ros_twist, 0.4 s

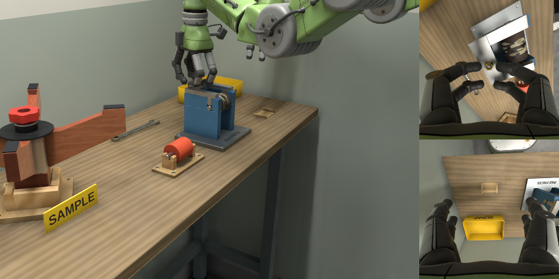R 441 -233 186, 0 0 -100, 3 100 0, 126, tips 18 -74 147, 18 74 147, -18 74 147, -18 -74 147. L 531 2 127, 0 0 -100, -89 45 0, 21, tips 19 18 130, 18 -20 131, -18 -16 130, -18 16 130. Base. Camera -32 922 447, 45 -80 -39, -87 -50 3

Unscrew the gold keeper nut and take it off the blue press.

right_twist: {linear: {x: 0.000, y: 0.000, z: 0.000}, angular: {x: 0.00, y: 0.00, z: 0.00}}
right_gripper: {position: 0.126}
right_thumb: {thumb_x: 0.000, thumb_y: 0.000, thumb_z: 0.000}
right_index: {index_x: 0.000, index_y: 0.000, index_z: 0.000}
right_middle: {middle_x: 0.000, middle_y: 0.000, middle_z: 0.000}
right_ring: {ring_x: 0.000, ring_y: 0.000, ring_z: 0.000}
left_twist: {linear: {x: 0.022, y: -0.029, z: -0.001}, angular: {x: -0.01, y: 0.00, z: -2.14}}
left_gripper: {position: 0.019}
left_thumb: {thumb_x: 0.000, thumb_y: 0.000, thumb_z: 0.000}
left_index: {index_x: 0.000, index_y: 0.000, index_z: 0.000}
left_middle: {middle_x: 0.000, middle_y: 0.000, middle_z: 0.000}
left_ring: {ring_x: 0.000, ring_y: 0.004, ring_z: 0.002}
cmd_vel: {linear: {x: 0.000, y: 0.000}, angular: {z: 0.000}}
